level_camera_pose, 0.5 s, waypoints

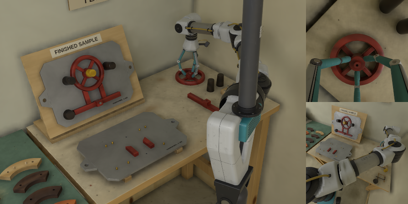R 175 1114 1954, 0 100 0, -53 0 -85, 39, tips 0 -25 198, 22 13 198, -22 13 199. Base. Camera 1141, -1 55 83, 100 2 0
R544779738500600500447500415039t500500500i500500500m500500500 B500500500

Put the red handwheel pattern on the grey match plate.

R541753733500600500453500412024t500516495i478487493m523487492
